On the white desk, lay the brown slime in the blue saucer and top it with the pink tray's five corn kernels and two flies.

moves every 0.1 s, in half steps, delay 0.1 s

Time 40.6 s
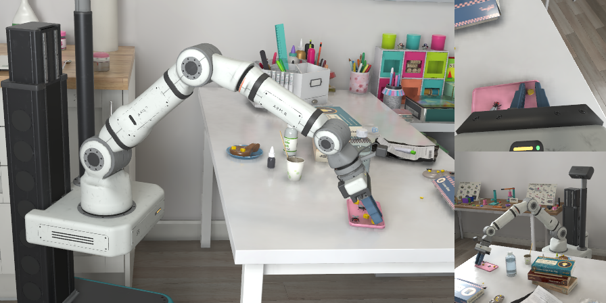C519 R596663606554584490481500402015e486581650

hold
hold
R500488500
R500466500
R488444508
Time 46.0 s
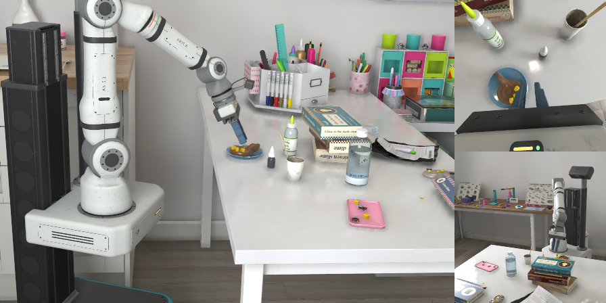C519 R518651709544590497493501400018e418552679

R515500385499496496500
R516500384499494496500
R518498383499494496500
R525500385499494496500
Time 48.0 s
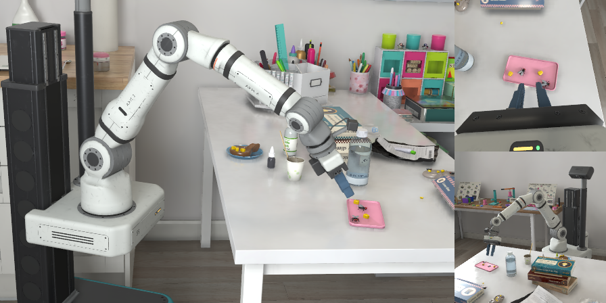C519 R581653618553584508514500401024e472570654

R539514478
R522506490
hold
R500498500
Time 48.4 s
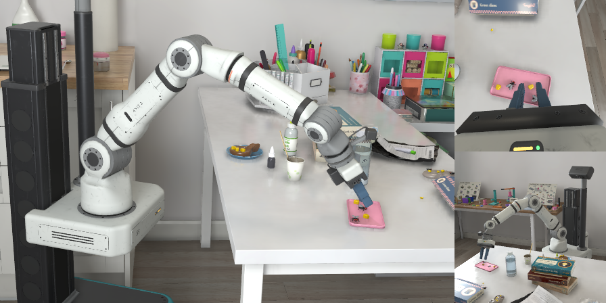C519 R590656614554584508515500401024e480576650

hold
hold
hold
R509510501
R518520504
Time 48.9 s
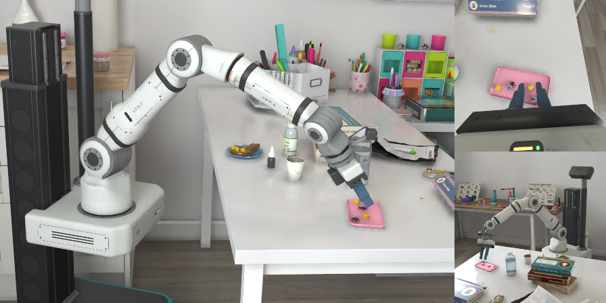C519 R590655614554584508515500401024e480577650

R518528504
R511528502
R504524499
R502520499
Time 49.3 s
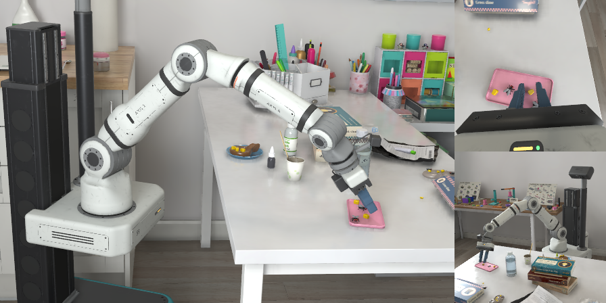C519 R593660614554584508515500401024e483579649

R500514500
R500510500
hold
hold
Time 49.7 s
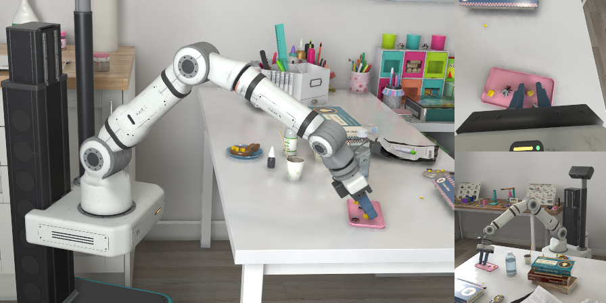C519 R593664614554584508515500401024e484580649

R498500501500500500487
hold
hold
hold
hold
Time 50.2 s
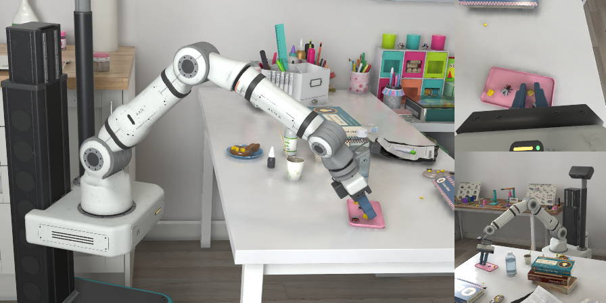C519 R593664614554584508515500401015e484580649

hold
R500496500
R500476500
R496454501
R480438516
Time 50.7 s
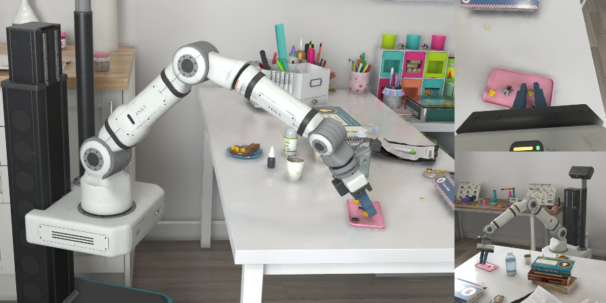C519 R593661614554584508515500401014e483580649

R460438531500498500500
R436458552501494502500
R419484565499492503500
R411498572499488503500
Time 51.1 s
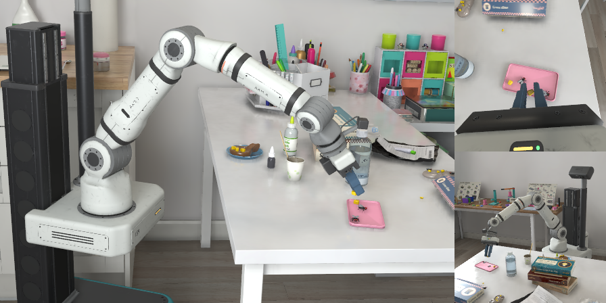C519 R583651622554584509517500402014e475571654

R409500572499486503500
R409502572499484504500
R409502572499484504500
R407500573499482504500
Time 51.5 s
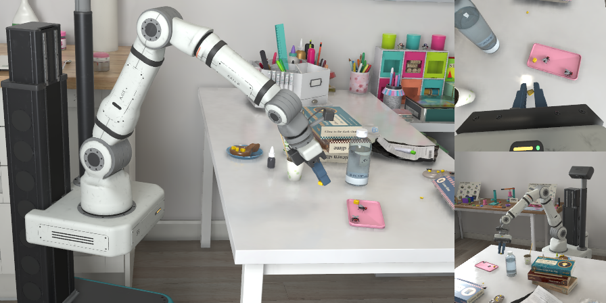C519 R565651637551585513527499404014e460561662

R407500573499480504500
R409500574499480504500
R409502574499480504500
R411502578499478504500
